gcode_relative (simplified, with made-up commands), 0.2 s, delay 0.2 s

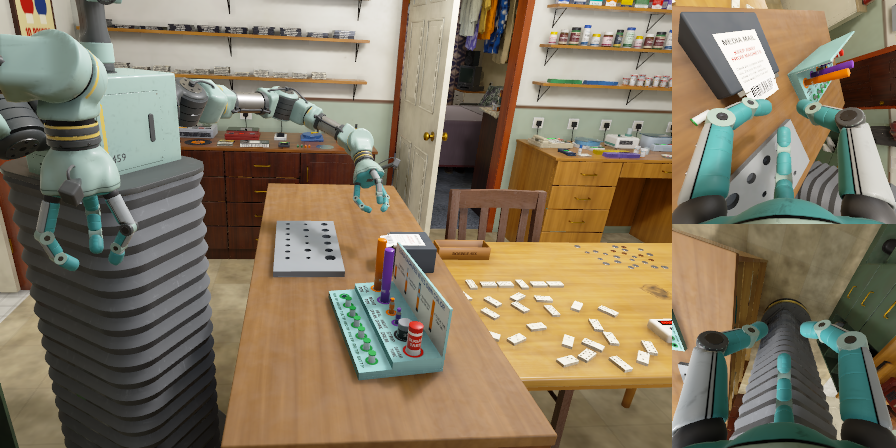R 390 -319 304, 1 0 -100, -95 -32 -1, 43, tips 0 -29 147, 26 15 147, -25 15 146. L 494 476 157, 56 -59 -58, 40 -42 82, 34, tips 0 25 147, 22 -12 146, -21 -13 146. Base. Camera 937 -680 592, -41 83 -37, 89 46 4

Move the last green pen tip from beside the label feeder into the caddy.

T1 G91 G1 X0.4 Y-0.3 Z-0.3 A0.0 B0.0 C0.0 S42.9
T2 G91 G1 X0.4 Y-0.2 Z-0.1 A0.0 B0.0 C0.0 S34.1
M100 (base) -18.3 36.3 -2.1
